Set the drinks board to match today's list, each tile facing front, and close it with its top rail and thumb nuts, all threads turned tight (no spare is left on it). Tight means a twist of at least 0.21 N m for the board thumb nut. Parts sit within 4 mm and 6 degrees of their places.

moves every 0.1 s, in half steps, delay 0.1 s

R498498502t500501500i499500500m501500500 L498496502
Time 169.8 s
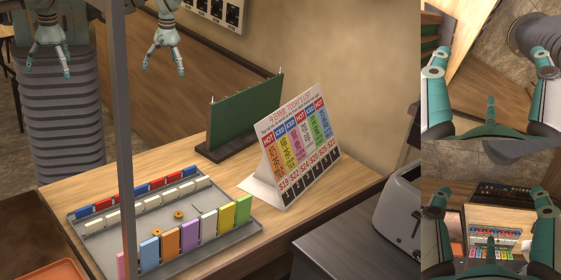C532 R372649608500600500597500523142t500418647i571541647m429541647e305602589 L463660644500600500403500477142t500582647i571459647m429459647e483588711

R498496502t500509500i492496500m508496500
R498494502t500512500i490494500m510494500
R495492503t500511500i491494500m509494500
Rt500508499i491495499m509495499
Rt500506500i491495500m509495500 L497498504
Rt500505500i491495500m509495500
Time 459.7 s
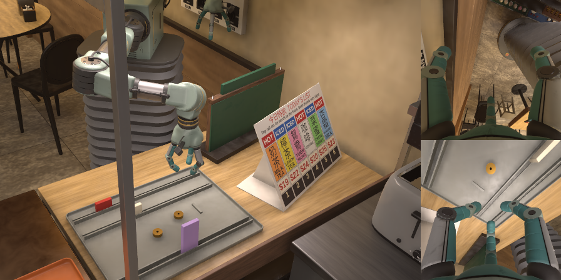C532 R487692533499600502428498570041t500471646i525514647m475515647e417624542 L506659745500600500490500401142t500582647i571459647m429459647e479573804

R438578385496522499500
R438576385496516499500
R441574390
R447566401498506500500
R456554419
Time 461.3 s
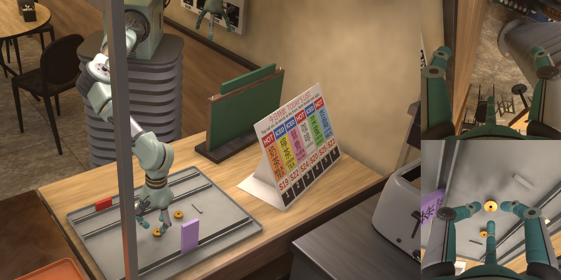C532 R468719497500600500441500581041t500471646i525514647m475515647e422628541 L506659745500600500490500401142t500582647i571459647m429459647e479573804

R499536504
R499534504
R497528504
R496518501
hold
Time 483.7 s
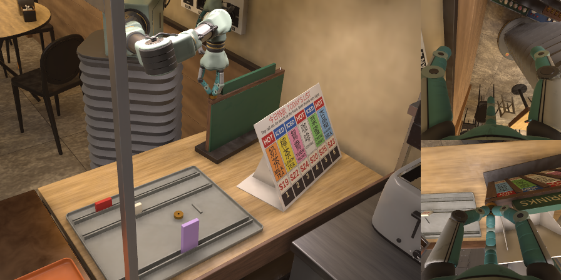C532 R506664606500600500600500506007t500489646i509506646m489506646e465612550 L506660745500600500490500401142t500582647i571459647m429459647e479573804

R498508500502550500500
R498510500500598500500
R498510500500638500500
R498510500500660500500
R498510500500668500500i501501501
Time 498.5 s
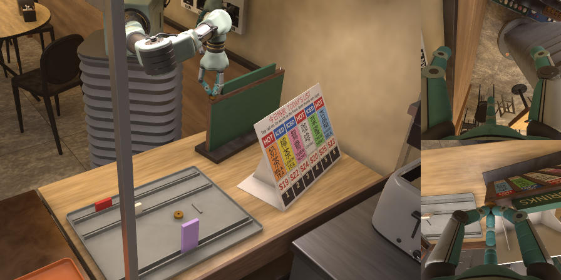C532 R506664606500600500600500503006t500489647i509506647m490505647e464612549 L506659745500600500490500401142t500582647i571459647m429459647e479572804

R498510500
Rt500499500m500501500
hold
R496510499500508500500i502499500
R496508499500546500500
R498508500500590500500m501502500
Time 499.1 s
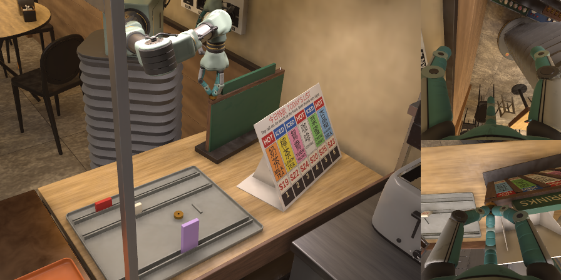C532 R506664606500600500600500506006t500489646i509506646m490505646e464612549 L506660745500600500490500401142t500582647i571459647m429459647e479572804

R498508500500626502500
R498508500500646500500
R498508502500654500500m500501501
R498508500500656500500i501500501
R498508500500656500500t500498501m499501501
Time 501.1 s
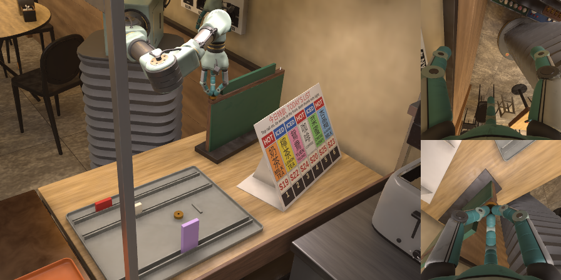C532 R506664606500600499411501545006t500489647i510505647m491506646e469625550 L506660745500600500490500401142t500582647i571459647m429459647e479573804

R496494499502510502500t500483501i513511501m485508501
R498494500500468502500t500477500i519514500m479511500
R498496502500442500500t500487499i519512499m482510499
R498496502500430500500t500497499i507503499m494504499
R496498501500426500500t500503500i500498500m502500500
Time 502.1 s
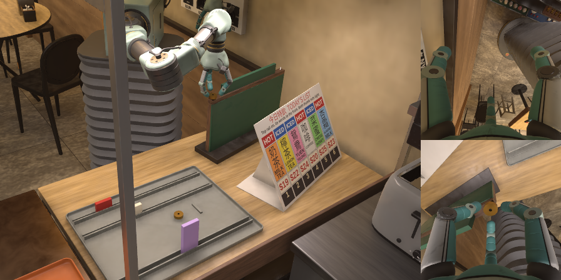C532 R506664606500600499402500519041t500472647i525515646m475514647e468622550 L506659745500600500490500401142t500582647i571459647m429459647e479573804

R498498502500422500500
R498498500500426500500
R498506500500446500500
R498514500
R498522502
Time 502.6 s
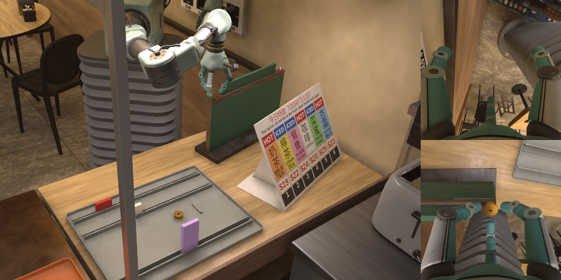C532 R506664606500600499404500471040t500472647i524514646m476514647e467620550 L506660745500600500490500401142t500582647i571459647m429459647e479573804

R498522502
R498516502
hold
hold
hold
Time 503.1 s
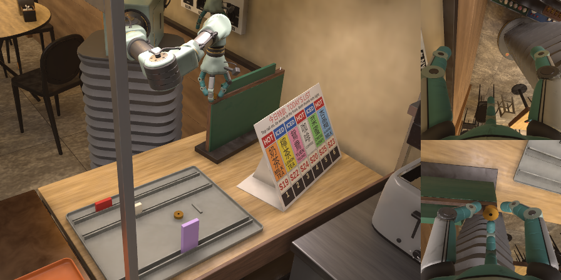C532 R506668606500600499406500465040t500472647i524514646m476514647e467622549 L506660745500600500490500401142t500582647i571459647m429459647e479573804

hold
Rt500509500i493496500m507496500
Rt500503499i497498499m504498499
Rt500512496i486491494m515491494
Rt500521490i474485485m526485485
Rt500526486i469482479m531482478
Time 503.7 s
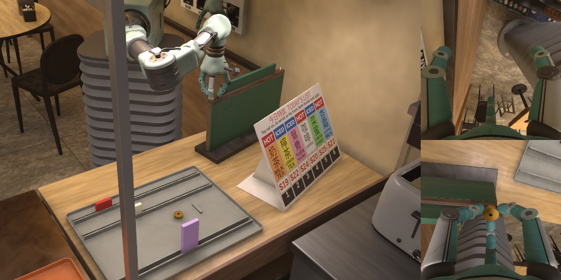C532 R506668606500600499406500465025t500479645i517510644m483510645e467622549 L506660745500600500490500401142t500582647i571459647m429459647e479573804

hold
R498496500500508500500t500518491i478487487m523488486
R498496500500524500500t500516493i480489489m520490489
R498496500500542500500
R498496500500552500500t500519491i477487486m523487486
R496498499500556500500t500516492i479488488m520489488
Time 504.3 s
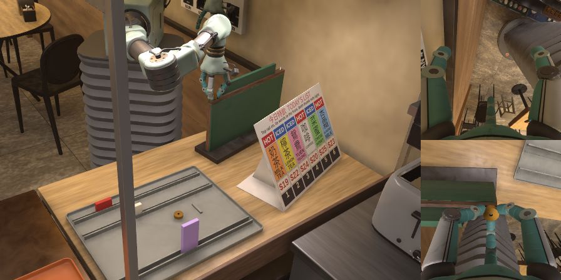C532 R506668606500600499404500471022t500480645i517510645m484509645e467623549 L506660745500600500490500401142t500582647i571459647m429459647e479573804

R496498499500558500500
R496498499500558500500
R496498499500558500500t500519490i476487485m523487485
R496498499500558500500t500521488i473486482m526485482
R496498499500558500500t500523486i470484479m528483479
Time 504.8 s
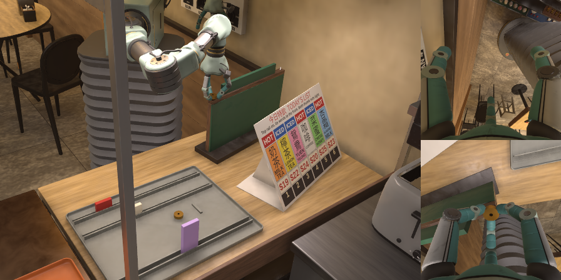C532 R506668606500600500401500511022t500481645i517509645m484510645e468624550 L506660745500600500490500401142t500582647i571459647m429459647e479573804

R496496499500558500500
R496496497500558500500t500523487
R496496497500558500500
R494496499500558500500
R494496499500558500500
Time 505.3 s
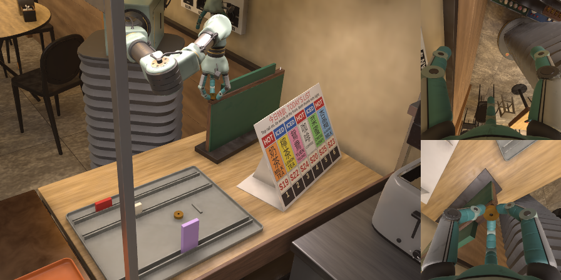C532 R506668606500600500412500547022t500481645i517509645m485510645e468626550 L506660745500600500490500401142t500582647i571459647m429459647e479573804

R494496499500558500500
R494496497500550500500i468486479m526482480
R494496499500534500500
Ri468489479m525479480
Rt500517491i474495486m520481485
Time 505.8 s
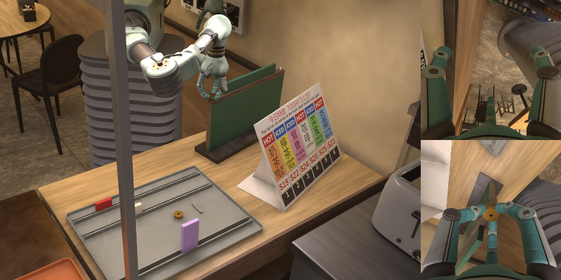C532 R506668606500600500433500574021t500481645i517506644m486513645e468628550 L506660745500600500490500401142t500582647i571459647m429459647e479573804

Rt500518491i474496486m520480485
Rt500520489i471494483m522478481
Rt500523487i468493480m525476478
hold
Ri468494480m525475478
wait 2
Rt500512495i483495492m515488491
R498496502500492500500t500501500i500499500m501500500
R498496502500456500500t500499500i501501500m499501500
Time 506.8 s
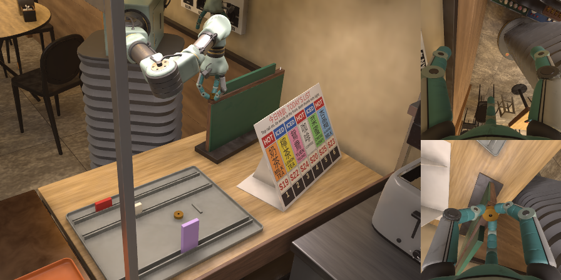C532 R506668606500600500435500576021t500481645i517506644m485512645e468628550 L506660745500600500490500401142t500582647i571459647m429459647e479573804

R498496502500412500500t500498500i502502500m498501500
R496496501500376500500t500497499i502502499m497501499
R496498501500356500500t500494500i505504500m494503500
R498498502500350500500t500492500i506506501m492502500
R498498502500354500500t500494501i505506502m493501501
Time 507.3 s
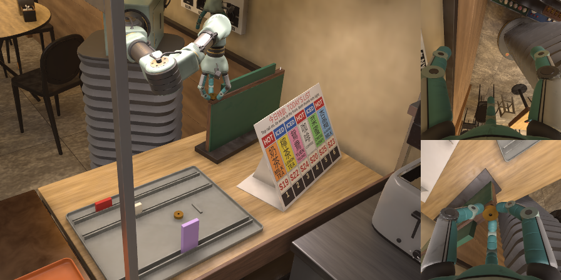C532 R506668606500600500409500541029t500477645i520508645m482514645e468625550 L506660745500600500490500401142t500582647i571459647m429459647e479573804

R498498500500392500500
R498496500500434498500m498499501
hold
Ri500501500
R498498502500498500500
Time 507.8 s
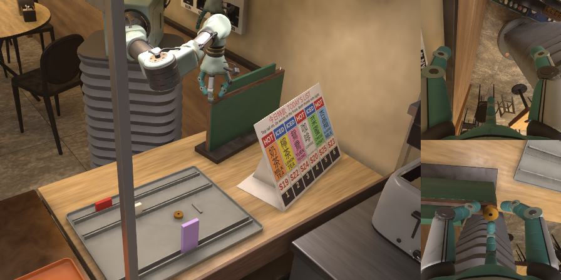C532 R506668606500600500406500466043t500470646i526514646m474515646e467622549 L506660745500600500490500401142t500582647i571459647m429459647e479573804

hold
Rt500503500i497498500m504498500
Rt500511500i490494500m510494500
hold
Rt500503499i496498498m505497498
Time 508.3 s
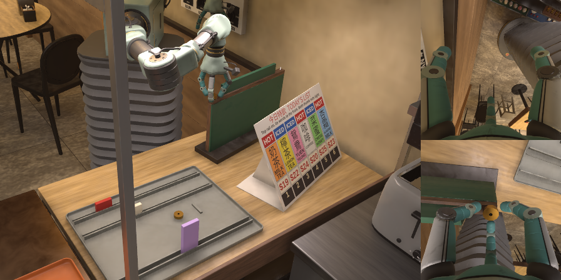C532 R506668606500600500406500465037t500474646i523513646m477513647e467622549 L506660745500600500490500401142t500582647i571459647m429459647e479573804

Rt500511495i485492492m515491492
Rt500518491i477487486m523487486
R498496500500502500500t500524488i472484481m529484481
R498496500500516500500t500524487i471483479m530484479
R498496500500534500500i471483479
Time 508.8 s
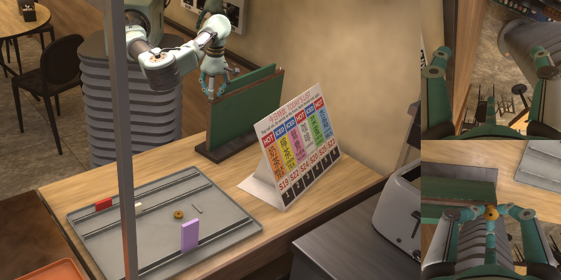C532 R506668606500600500406500465022t500481645i517510645m483508645e467622549 L506660745500600500490500401142t500582647i571459647m429459647e479573804

R498496500500548500500
R496496499500554500500
R496496497500558500500m527483480
R496496497500558500500t500523487i469486479m525482481
R497496495500550500500t500522488i468488480m523481482
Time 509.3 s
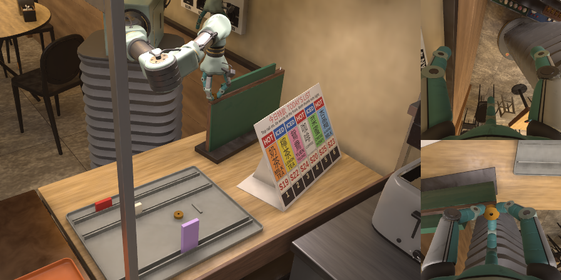C532 R506668606500600500400500491022t500481645i520507645m487511645e467624549 L506660745500600500490500401142t500582647i571459647m429459647e479573804

R497496495500538500500
R497496495500528500500i467489480m521481483
R497496495500524500500
R495496495500524500500i467491480m520480483
R494496497500524500500
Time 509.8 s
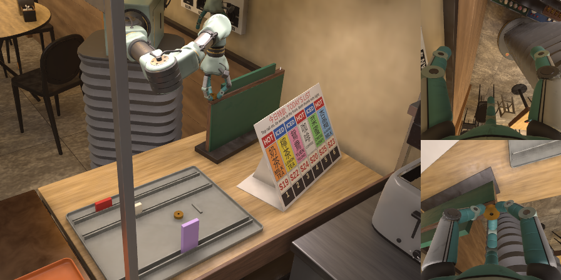C532 R506668606500600500401500515022t500481645i520506645m488512645e468625550 L506660745500600500490500401142t500582647i571459647m429459647e479573804

R496496499500522500500i467492481m520477483
R496496501500520500500t501521488i469494482m522477481
R498496502500520500500i470495483m522476482
R498496502500520500500
R498496502500520500500t501521489i469497483m520475482
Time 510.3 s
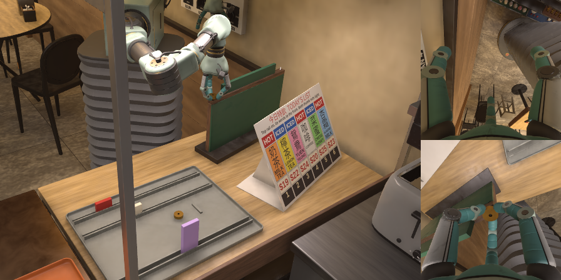C532 R506668606500600500404500529021t500481645i517504645m486513645e467625549 L506660745500600500490500401142t500582647i571459647m429459647e479573804

R498496502500522500500t501521489i469498483m520473481
R498496502500532500500
R497496504498542500500t501521489i468500483m519472481
R497496504498542500500
R497496504498534500500t501520489i468501483m518470481
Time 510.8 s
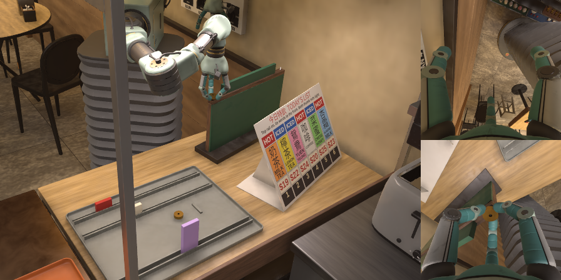C532 R506668606500600500410500544021t500481645i517503644m486513645e467626549 L506659745500600500490500401142t500582647i571459647m429459647e479573804

R498498502500488500500
Rt501520489i467503483m518469481
hold
hold
hold
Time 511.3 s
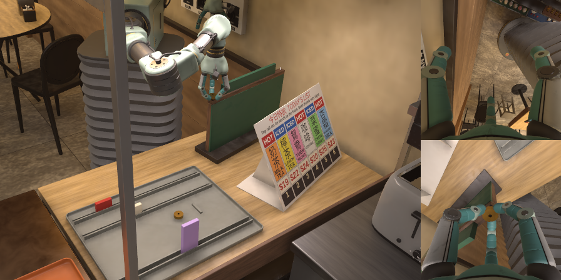C532 R506668605500600500411500545021t500481645i516505644m483511646e467626549 L506659745500600500490500401142t500582647i571459647m429459647e479573804

R498498502500502500500t501520489i469503484m521471480
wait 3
Rt501513494i480500491m517483488
Rt500502499i496500499m503497499
Rt500499500i501501500m499501500
R497498504t500497500i502502500m498501500
Rt500497500i502503500m497501500
Rt500494500i506506500m493503500
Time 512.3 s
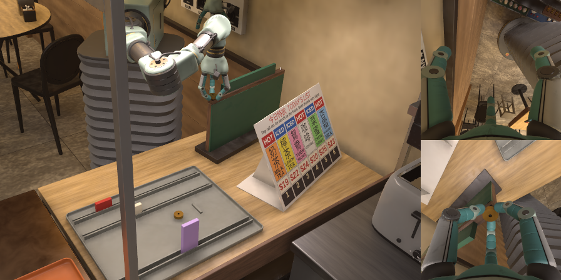C532 R506668605500600500411500545025t500480645i518505645m481512647e467626549 L506660745500600500490500401142t500582647i571459647m429459647e479573804

Rt500492501i508508501m493503500
Rt500494501i507507501
Rt500496501i504505501
Rm499501500
R498488500
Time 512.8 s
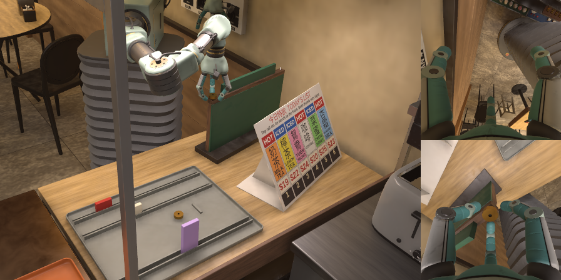C532 R506668606500600500411500545044t500471646i526514646m474515646e467626549 L506660745500600500490500401142t500582647i571459647m429459647e479573804

R498466502
R497448493
R491444472
R484462442
R477500414500506500500
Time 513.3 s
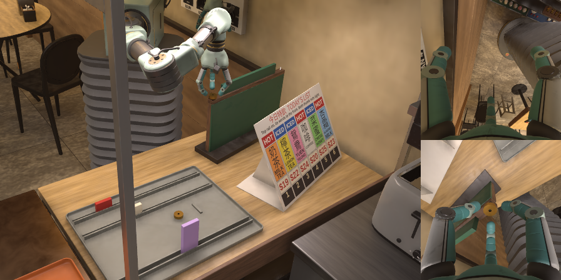C532 R506662604500600500411500545044t500470646i526515646m473515647e467623549 L506660745500600500490500401142t500582647i571459647m429459647e479573804

R470536395500510500500t500501500i499500500m502499500
R468562382500516500500t500504499i495497499m506497498
R467572378500520500500t500501500i499500500m501499500
R468576376498522500500t500499500m499500500
R467574378498524500500t500499501i501501501m498501501
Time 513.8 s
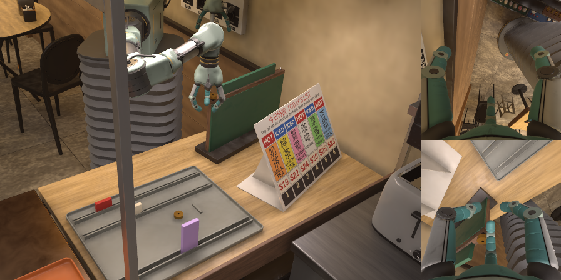C532 R500670583500600501415499552039t500472646i524514646m476514646e447625543 L506659745500600500490500401142t500582647i571459647m429459647e479573804

R467574378498524500500
R467574378498526500500
R467574378498526498500
R467574378498526498500
R467574378498526498500
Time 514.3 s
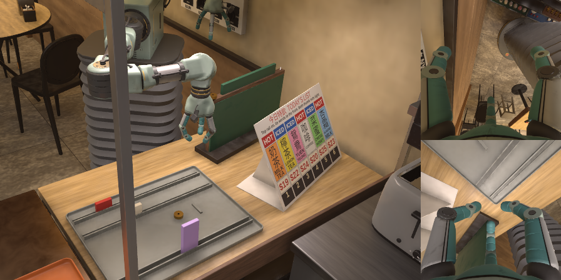C532 R495683562499600501423499564042t500471647i525515647m475514647e428626541 L506659745500600500490500401142t500582647i571459647m429459647e479573804

R467574378498524500500
R467574378498524500500
R467574380500522500500
R467574378498520500500
R468576382498516500500
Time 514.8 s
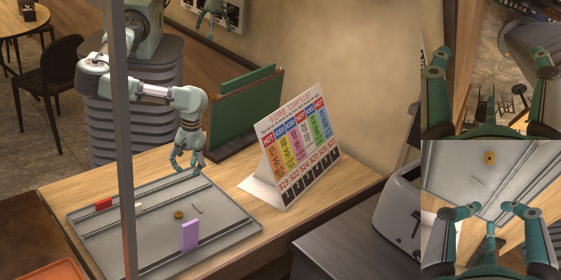C532 R489698539500600501435499576042t500471647i525515647m475514647e420626542 L506659745500600500490500401142t500582647i571459647m429459647e479573804

R471578393
R475576414
R482568442
R490554468
R494534487
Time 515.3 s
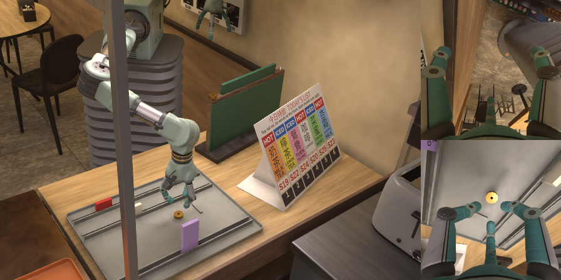C532 R484714519500600501440499580042t500471647i525515647m475514647e422628541 L506659745500600500490500401142t500582647i571459647m429459647e479573804

hold
hold
hold
hold
R494510501500502498500
R490524500500504498500
